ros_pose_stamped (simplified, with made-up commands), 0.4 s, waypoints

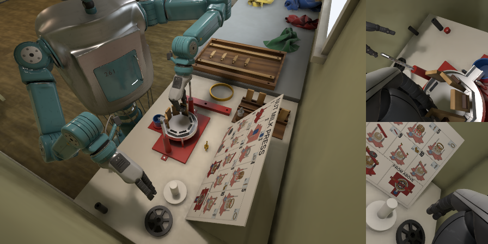R 587 -218 934, 0 0 -100, 98 17 0, 96, tips 15 -12 123, 21 105 125, 4 106 125. L 449 90 929, 7 22 -97, -31 93 19, 3, tips 15 -36 124, 21 -54 125, 4 -54 125. Base. Camera 862 -243 1482, -49 39 -78, 68 73 -6
right_pose: {position: {x: 0.5868, y: -0.2178, z: 0.9338}, orientation: {x: 0.643, y: 0.766, z: 0.001, w: 0.002}}
right_gripper: {position: 0.0960}
right_thumb: {thumb_x: 0.0150, thumb_y: -0.0123, thumb_z: 0.1228}
right_index: {index_x: 0.0213, index_y: 0.1045, index_z: 0.1247}
right_middle: {middle_x: 0.0041, middle_y: 0.1061, middle_z: 0.1254}
left_pose: {position: {x: 0.4489, y: 0.0896, z: 0.9292}, orientation: {x: -0.153, y: 0.981, z: 0.106, w: 0.053}}
left_gripper: {position: 0.0032}
left_thumb: {thumb_x: 0.0154, thumb_y: -0.0360, thumb_z: 0.1239}
left_index: {index_x: 0.0208, index_y: -0.0540, index_z: 0.1254}
left_middle: {middle_x: 0.0039, middle_y: -0.0545, middle_z: 0.1251}
base: {forward: 0.0000, left: 0.0000, turn_left: 0.000}

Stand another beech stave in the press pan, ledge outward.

right_gripper: {position: 0.0959}
right_thumb: {thumb_x: 0.0150, thumb_y: -0.0124, thumb_z: 0.1227}
right_index: {index_x: 0.0213, index_y: 0.1058, index_z: 0.1241}
right_middle: {middle_x: 0.0043, middle_y: 0.1063, middle_z: 0.1255}
left_pose: {position: {x: 0.4484, y: 0.0929, z: 0.9252}, orientation: {x: -0.155, y: 0.983, z: 0.073, w: 0.062}}
left_gripper: {position: 0.0000}
left_thumb: {thumb_x: 0.0154, thumb_y: -0.0480, thumb_z: 0.1199}
left_index: {index_x: 0.0202, index_y: -0.0453, index_z: 0.1221}
left_middle: {middle_x: 0.0040, middle_y: -0.0509, middle_z: 0.1234}
